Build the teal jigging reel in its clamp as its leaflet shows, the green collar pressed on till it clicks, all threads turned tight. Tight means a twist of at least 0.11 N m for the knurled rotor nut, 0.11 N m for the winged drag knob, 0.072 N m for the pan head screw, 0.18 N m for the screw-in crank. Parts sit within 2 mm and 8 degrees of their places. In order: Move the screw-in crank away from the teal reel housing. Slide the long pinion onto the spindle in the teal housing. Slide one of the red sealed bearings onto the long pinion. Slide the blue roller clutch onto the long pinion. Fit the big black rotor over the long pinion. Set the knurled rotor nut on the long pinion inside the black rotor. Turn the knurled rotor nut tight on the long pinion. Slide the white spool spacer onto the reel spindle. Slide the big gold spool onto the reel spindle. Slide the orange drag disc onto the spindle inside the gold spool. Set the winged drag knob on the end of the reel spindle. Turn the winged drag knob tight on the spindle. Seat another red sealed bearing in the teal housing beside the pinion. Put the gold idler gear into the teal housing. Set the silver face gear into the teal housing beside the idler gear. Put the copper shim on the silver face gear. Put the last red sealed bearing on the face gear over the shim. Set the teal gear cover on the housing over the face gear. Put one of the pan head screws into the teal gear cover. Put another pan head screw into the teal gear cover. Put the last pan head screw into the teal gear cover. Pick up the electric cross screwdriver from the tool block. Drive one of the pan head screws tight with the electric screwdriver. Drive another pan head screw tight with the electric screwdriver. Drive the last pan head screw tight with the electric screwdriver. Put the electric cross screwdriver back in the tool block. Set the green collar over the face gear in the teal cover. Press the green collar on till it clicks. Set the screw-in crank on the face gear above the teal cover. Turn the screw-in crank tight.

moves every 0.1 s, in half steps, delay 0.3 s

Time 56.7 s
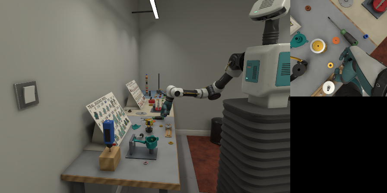C512 R529610566482582445478551583017t517524607i517569607m506543574r490540566l479539560e627561570

R526496586540488492500
R526494586538488491500
R523494586538488491500
R524492583537488489500
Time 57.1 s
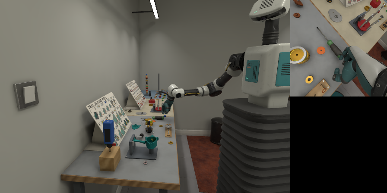C512 R535611584489594468471528592017t517524607i517569607m506543574r490540566l479539560e630556574

R520494568533492490500
R515494549524494492500
R510496525515496496500
hold
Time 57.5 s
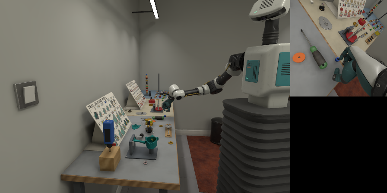C512 R540610602498600492465507593017t517524607i517569607m506543574r490540566l479539560e632554577

hold
hold
hold
hold
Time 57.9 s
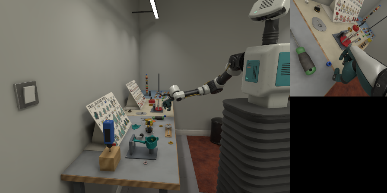C512 R542610608500600501463500593017t517524607i517569607m506543574r490540566l479539560e632554577

R499496498
R498496497
hold
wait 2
R488526501
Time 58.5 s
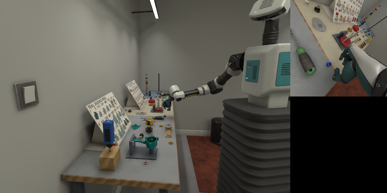C512 R541610608500600500463500593017t517524607i517569607m506543574r490540566l479539560e632554576

R480550503
R480558500
R486542498500500500500
R496532498
R500524497
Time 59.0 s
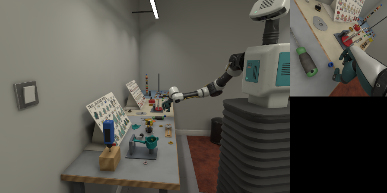C512 R539617608500600500463500593017t517524607i517569607m506543574r490540566l479539560e628562569

R502514499
R500506500
hold
hold
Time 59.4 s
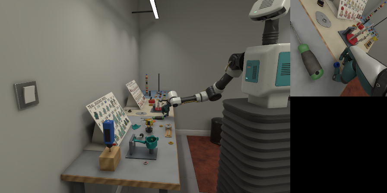C512 R538623608500600500463500593017t517524607i517569607m506543574r490540566l479539560e626565565

hold
Rt500505499i500495500
hold
hold
Rt500502500i500495500
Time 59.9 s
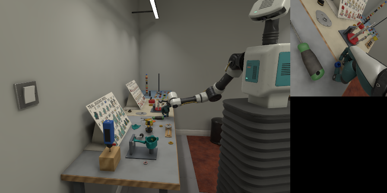C512 R537624608500600500463500593017t517524607i517569607m506543574r490540566l479539560e625566565

hold
Rt500502500i500495500
Rt501503500i501495500
Rt500499500i500499500
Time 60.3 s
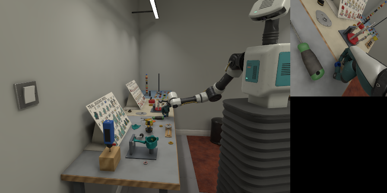C512 R538624608500600500463500593008t517530606i518563608m506543574r490540566l479539560e625566565

Rt501502498i501498498m500500499r500500499l500500499
Rt500503498i500497498m500500497r500500497l500500497
Rt500505498i500496498
Ri501495498m500500497r500500497l501500497
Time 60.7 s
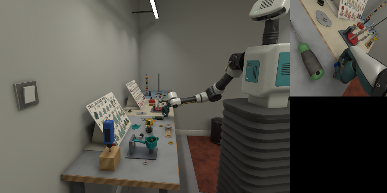C512 R538624608500600500463500593007t517529607i518560608m506543574r490540566l479539560e625566565

Rt500505498i501494498m500500497r500500497
Rt500502498i501495498m500500497l501501498
Rm500500497r500501498l500501498
Rt500503498m500500497r500501498
